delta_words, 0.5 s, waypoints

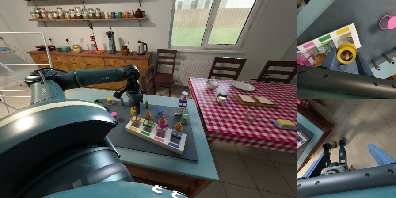R 453 60 -35, 0 100 0, 69 0 -72, 110. L -72 372 414, 0 100 1, -50 0 86, 50. Base. Head 46 36. Camera 536, 0 59 81, 100 0 0

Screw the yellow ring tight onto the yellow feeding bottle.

R right 0 L left 1 down 18 away 1 close 5
